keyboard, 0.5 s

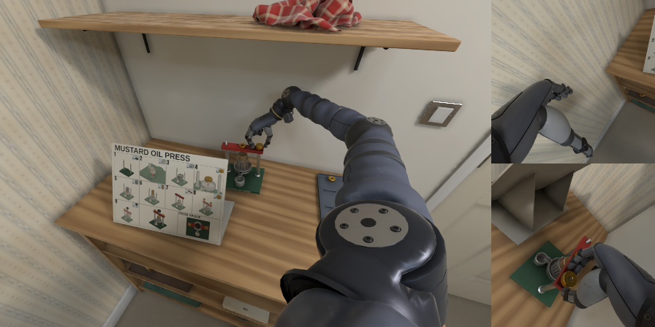R 55 479 666, 0 100 0, -100 0 6, 35, tips 15 22 124, 24 71 125, 6 72 125, -10 40 66, -21 39 59. L -543 241 75, 0 100 0, 73 0 -68, 96, tips 15 12 123, 21 -106 124, 4 -106 125, -13 -107 122, -28 -104 102. Base. Head -47 41. Camera 669, 0 66 75, 100 0 0

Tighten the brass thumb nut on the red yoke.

R> e2 x12 thumb 1 5 -1 index 0 -3 -1 middle 0 -3 -1
